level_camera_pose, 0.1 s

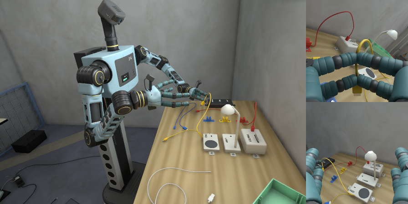R 67 275 645, 93 6 35, 34 11 -93, 112, tips 19 -66 131, 19 66 131, -19 66 131, -19 -66 131. L 275 476 979, 50 0 -87, -70 -60 -40, 0, tips 19 5 110, 19 -6 110, -19 -6 109, -19 6 109. Base. Camera 617, -5 43 90, 99 11 0
R517569411593506535534511407112t500500500i500500500m500500500r500500500 L569619495550500413430440460000t500500500i500500500m500500500r500500500 B500500500

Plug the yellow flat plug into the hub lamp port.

L576619496562491422444425464000t500488489i500518483m500517484r500483484
